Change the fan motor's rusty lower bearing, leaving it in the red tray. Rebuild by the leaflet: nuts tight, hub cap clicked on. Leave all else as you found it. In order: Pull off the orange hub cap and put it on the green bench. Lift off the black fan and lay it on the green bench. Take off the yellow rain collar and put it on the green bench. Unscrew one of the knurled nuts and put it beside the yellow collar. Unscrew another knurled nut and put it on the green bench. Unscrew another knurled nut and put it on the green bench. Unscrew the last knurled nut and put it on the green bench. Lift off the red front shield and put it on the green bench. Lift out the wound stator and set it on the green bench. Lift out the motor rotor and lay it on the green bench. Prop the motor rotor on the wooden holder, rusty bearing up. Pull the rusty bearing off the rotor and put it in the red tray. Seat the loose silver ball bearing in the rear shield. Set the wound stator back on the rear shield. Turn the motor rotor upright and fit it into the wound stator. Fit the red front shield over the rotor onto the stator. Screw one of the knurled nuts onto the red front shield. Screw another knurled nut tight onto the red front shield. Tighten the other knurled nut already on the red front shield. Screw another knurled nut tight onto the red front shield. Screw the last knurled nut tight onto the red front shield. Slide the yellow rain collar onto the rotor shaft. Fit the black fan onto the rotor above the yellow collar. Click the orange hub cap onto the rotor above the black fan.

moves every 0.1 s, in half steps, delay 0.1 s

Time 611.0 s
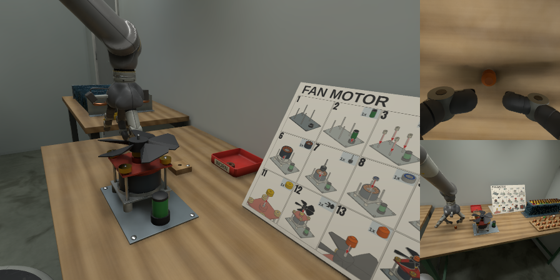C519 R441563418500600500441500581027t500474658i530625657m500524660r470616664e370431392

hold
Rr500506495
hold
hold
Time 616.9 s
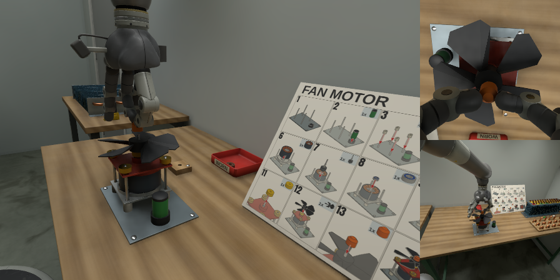C519 R464533368501600499441501580014t500479658i530599675m500516660r470595676e371430375

hold
hold
hold
hold
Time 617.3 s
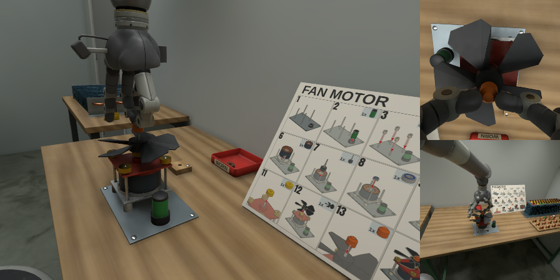C519 R464533368501600499441501580014t500479658i530599675m500516660r470595676e371430375

hold
R500502500
R500506500
R500510500
R500512500
R500512500
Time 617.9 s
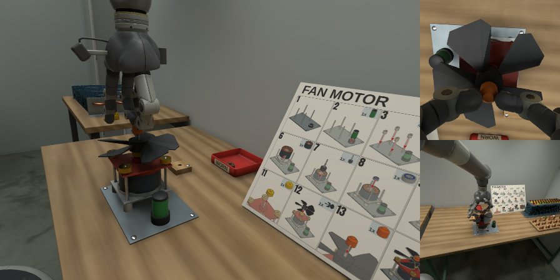C519 R464535368501600499441501580014t500479658i530599675m500516660r470595676e372430375

R500510500
R500508500
hold
hold
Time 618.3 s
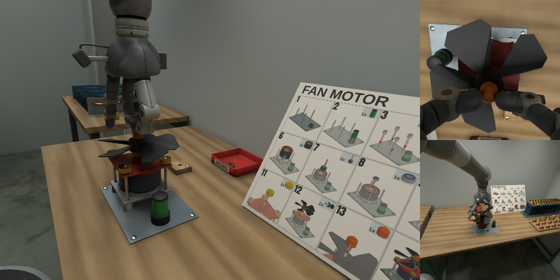C519 R464537368501600499441501580014t500479658i530599675m500516660r470595676e372431375

hold
R498508500t500515491i500501499m500478487r500502499
R498518500t500519488m500472482r500501499
R500522500i500500499m500471481
